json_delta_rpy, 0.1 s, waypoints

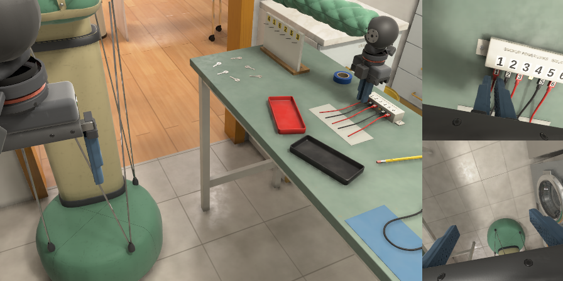R 839 1 332, 0 0 -100, 0 -100 0, 110. L 413 864 36, -1 0 -100, 100 7 -1, 8. Camera 1226 72 660, -75 27 -61, 34 94 0

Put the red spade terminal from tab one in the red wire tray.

{"right": {"position": {"x": -0.1, "y": 0.3, "z": -0.1}, "rotation": {"roll": 0.1, "pitch": 0.0, "yaw": 0.0}}, "left": {"position": {"x": 0.3, "y": 0.0, "z": -5.8}, "rotation": {"roll": 0.1, "pitch": -0.1, "yaw": 0.0}, "grip": 0.08}}
